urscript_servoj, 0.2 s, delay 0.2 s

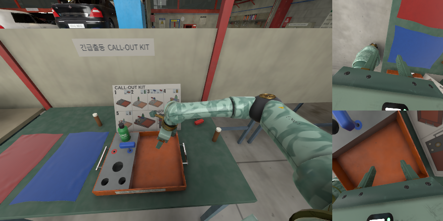R joints 88 41 -95 106 96 -73 31, 499 -121 95, 18 27 -95, 84 -54 1, 70. L joints 62 75 -37 106 140 -140 -29, 422 444 233, 0 0 -100, 94 -34 0, 50. Torso joints 311. Base. Head -20 38. Camera 158 -29 560, 74 -27 -62, -34 -94 0
servoj([1.5371, 0.7178, -1.6614, 1.8572, 1.6696, -1.2822, 0.5421]) # right
rq_move(94) # right
servoj([1.0738, 1.3055, -0.6500, 1.8498, 2.4400, -2.4471, -0.5147]) # left
rq_move(139) # left
set_torso([0.311])
set_base([0.000, 0.000, 0.0000])
set_head([-0.3444, 0.6626])

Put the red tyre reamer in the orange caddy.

servoj([1.5859, 0.7171, -1.6763, 1.6078, 1.9790, -1.5957, -0.1982]) # right
servoj([1.0746, 1.3054, -0.6509, 1.8500, 2.4405, -2.4481, -0.5137]) # left
set_base([0.000, 0.000, 0.0002])
